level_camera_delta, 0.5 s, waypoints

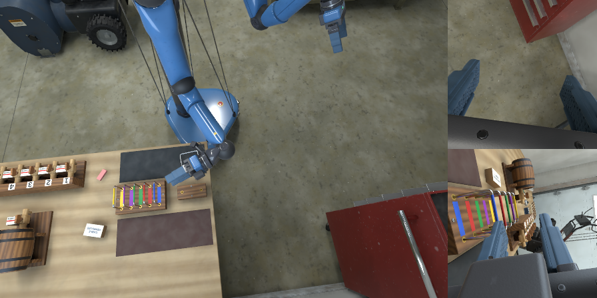R -186 805 182, -87 11 -49, -12 -99 -2, 40. L 416 613 641, 48 77 -42, -42 -21 -88, 94. Base. Camera 964, 0 94 35, 100 0 0

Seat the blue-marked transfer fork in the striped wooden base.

done
